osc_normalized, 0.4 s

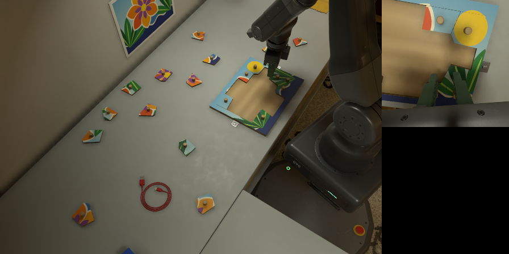R -27 -365 67, 0 1 -100, -88 -48 0, 24. Base. Camera 653 114 937, -30 -47 -83, -77 63 -8

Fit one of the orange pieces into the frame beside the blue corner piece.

[0.597, -0.223, 0.012, 0.049, 0.045, 0.649, 0.56, 0.000, 0.000, 0.000]
